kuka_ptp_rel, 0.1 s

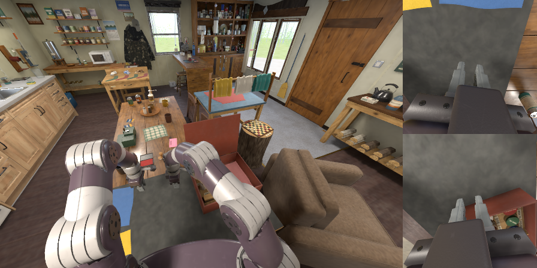R joints -34 41 22 73 0 43 -56, 453 78 190, 0 0 -100, 100 0 0, 22. L joints 11 29 28 91 0 33 79, 458 267 193, -1 0 -100, 100 1 -1, 22. Torso joints 808. Base. Camera 28 -7 894, 77 -10 -63, -13 -99 0

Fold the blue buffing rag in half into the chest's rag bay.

SET_base({forward -6.6, left 10.5, turn_left 2.54})
